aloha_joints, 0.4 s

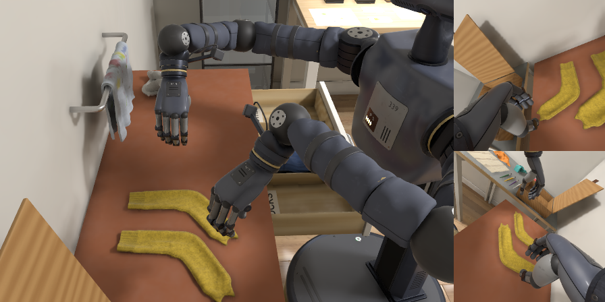R joints 84 43 -67 89 104 -76 -30, 561 -144 922, 0 0 -100, 26 97 0, 30, tips 15 24 124, 21 69 125, 4 70 125, -13 70 122, -28 71 109. L joints 108 42 -96 118 68 -89 89, 520 142 922, 0 0 -100, -97 -23 0, 29, tips 15 -25 124, 21 -69 125, 4 -69 125, -13 -70 121, -28 -72 109. Torso joints 538. Base. Camera 685 685 1550, -21 -75 -63, -96 27 0
[1.886, 0.725, -1.674, 2.053, 1.186, -1.546, 1.560, 0.31, 0.015, -0.025, 0.124, 0.021, -0.069, 0.125, 0.004, -0.069, 0.125, -0.013, -0.070, 0.121, -0.028, -0.072, 0.109, 1.468, 0.754, -1.171, 1.551, 1.811, -1.334, -0.527, 0.32, 0.015, 0.024, 0.124, 0.021, 0.069, 0.125, 0.004, 0.070, 0.125, -0.013, 0.070, 0.122, -0.028, 0.071, 0.109, 0.538, 0.000, 0.000, 0.000]

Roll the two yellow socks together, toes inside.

[1.887, 0.729, -1.673, 2.056, 1.186, -1.546, 1.557, 0.30, 0.015, -0.025, 0.124, 0.021, -0.069, 0.125, 0.004, -0.069, 0.125, -0.013, -0.070, 0.121, -0.028, -0.072, 0.109, 1.467, 0.746, -1.170, 1.541, 1.814, -1.338, -0.537, 0.32, 0.015, 0.024, 0.124, 0.021, 0.069, 0.125, 0.004, 0.070, 0.125, -0.013, 0.070, 0.121, -0.028, 0.071, 0.109, 0.538, 0.002, 0.000, -0.019]
